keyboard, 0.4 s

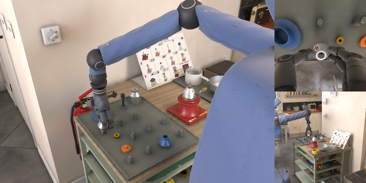R -190 785 1030, 0 100 0, 48 0 -88, 52, tips 0 -38 177, 15 37 178, -15 37 178. Base. Camera 849, -1 51 86, 100 3 0

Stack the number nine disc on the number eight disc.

> d70 r57 w25 q1 x15
